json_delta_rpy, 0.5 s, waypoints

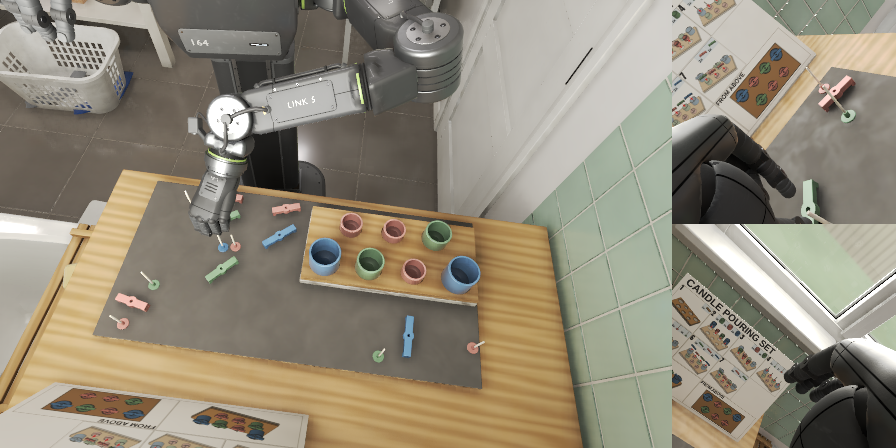R 492 -26 508, 10 -5 -99, 97 -23 11, 81, tips 13 -10 103, 18 89 104, 3 90 105, -11 90 102, -24 88 86. L 490 -11 107, 6 -3 -100, -91 42 -6, 8, tips 13 -24 105, 13 -54 106, 5 -36 63, -8 -33 55, -18 -33 50. Base. Camera 822 157 713, -48 7 -87, 3 100 6

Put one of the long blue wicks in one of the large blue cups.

{"right": {"position": {"x": 0.0, "y": -0.1, "z": 0.0}}, "left": {"position": {"x": 0.9, "y": 0.0, "z": -23.2}, "rotation": {"roll": 0.3, "pitch": -0.6, "yaw": 0.0}, "grip": 0.11, "thumb": {"thumb_x": -0.2, "thumb_y": 0.5, "thumb_z": 0.1}, "index": {"index_x": -0.1, "index_y": -0.3, "index_z": 0.0}, "middle": {"middle_x": 0.0, "middle_y": 0.1, "middle_z": -0.9}, "little": {"little_x": 0.1, "little_y": 0.0, "little_z": 0.1}}, "base": {"forward": 0.0, "left": 0.2, "turn_left": 0.0}}
